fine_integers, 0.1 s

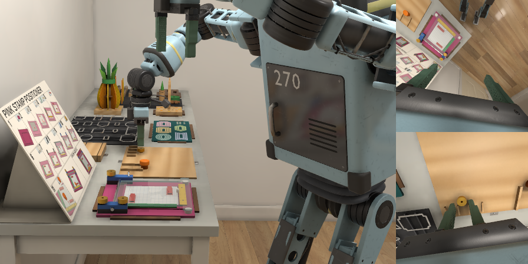R 233 -587 865, 0 0 -100, 42 91 0, 31. L 430 -43 1228, 0 0 -100, 0 100 0, 110. Base. Camera 978 879 1325, -54 -81 -25, -84 55 4
23286,-58672,86492,-6803,-30655,30,3084,43028,-4327,122820,23,31415,-13,11000,0,0,0

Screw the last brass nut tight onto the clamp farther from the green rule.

23286,-58672,86192,-6809,-30653,31,3084,43026,-4328,122816,23,31416,-13,11000,-7,5,-1
